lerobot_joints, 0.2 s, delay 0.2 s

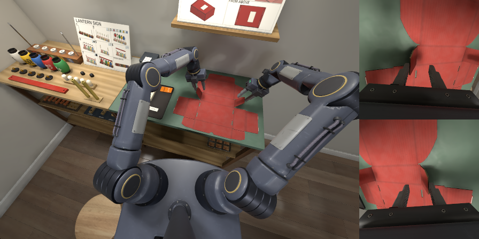R joints 21 42 4 71 -1 63 -7, 563 -329 81, 8 35 -94, -19 -92 -35, 45. L joints -17 69 7 44 -6 69 12, 615 -71 82, -6 -35 -94, -18 -92 35, 44. Torso joints 495. Base. Head 5 60. Camera 39 5 672, 50 4 -87, 9 -100 0
{"right_j1.pos": 21.5, "right_j2.pos": 41.9, "right_j3.pos": 3.8, "right_j4.pos": 71.0, "right_j5.pos": -1.1, "right_j6.pos": 63.1, "right_j7.pos": -7.1, "right_grip.pos": 41, "left_j1.pos": -17.2, "left_j2.pos": 69.3, "left_j3.pos": 7.3, "left_j4.pos": 44.4, "left_j5.pos": -5.6, "left_j6.pos": 69.5, "left_j7.pos": 11.6, "left_grip.pos": 40, "t1.pos": 494.9, "forward.pos": 0.0, "left.pos": 0.0, "turn_left.pos": 0.0, "pan.pos": 4.9, "tilt.pos": 59.9}

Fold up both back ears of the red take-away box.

{"right_j1.pos": 24.9, "right_j2.pos": 43.8, "right_j3.pos": 10.6, "right_j4.pos": 72.0, "right_j5.pos": 8.7, "right_j6.pos": 62.7, "right_j7.pos": -10.8, "right_grip.pos": 40, "left_j1.pos": -15.1, "left_j2.pos": 71.5, "left_j3.pos": 14.2, "left_j4.pos": 44.6, "left_j5.pos": 1.4, "left_j6.pos": 65.4, "left_j7.pos": 9.3, "left_grip.pos": 40, "t1.pos": 494.0, "forward.pos": 0.1, "left.pos": 0.0, "turn_left.pos": 0.0, "pan.pos": 4.9, "tilt.pos": 59.9}
